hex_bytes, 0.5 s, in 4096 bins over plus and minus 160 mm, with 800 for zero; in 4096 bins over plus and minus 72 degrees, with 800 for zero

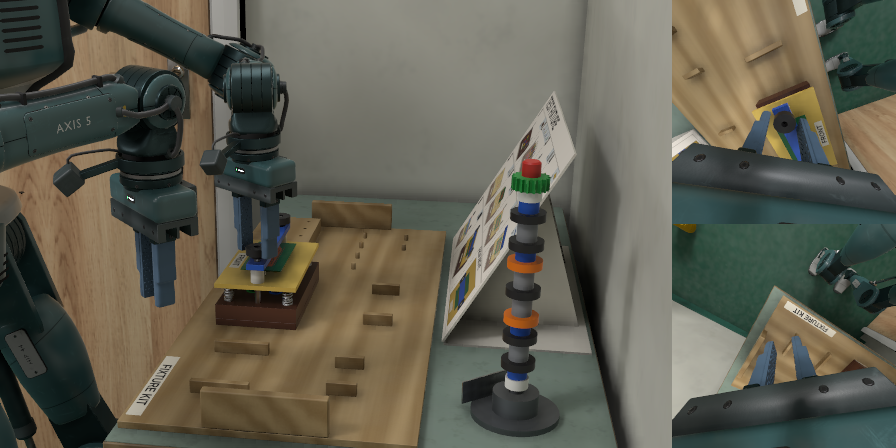R -189 401 993, 0 100 1, -59 -1 80, 23. L -101 435 1238, 1 100 2, -71 0 70, 38. Base. Camera 557, 0 31 95, 100 -1 0

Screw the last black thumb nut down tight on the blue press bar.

800800800800800800CA27FF8037FF806815746A7A800800800
